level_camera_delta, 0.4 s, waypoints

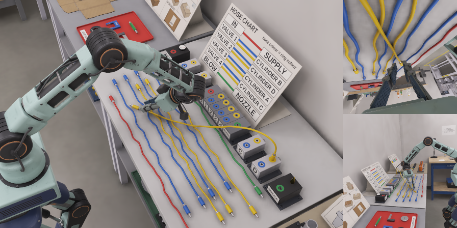R -90 1077 961, -60 71 36, -50 1 -86, 21. Base. Camera 1121, 0 76 65, 100 0 0

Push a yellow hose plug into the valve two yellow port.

R482519509500496501493 B500500500
